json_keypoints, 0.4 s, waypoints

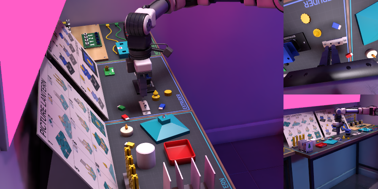R 723 181 55, 0 0 -100, -23 97 0, 7. Camera 614 1486 763, 8 -87 -48, -100 -5 -7
{"arm": {"points": [722.8, 180.7, 175.1, 725.9, 167.9, 55.0, 719.7, 194.0, 55.1]}}

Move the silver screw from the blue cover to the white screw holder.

{"arm": {"points": [722.2, 179.5, 161.0, 725.1, 170.5, 41.0, 720.6, 190.0, 41.1]}}
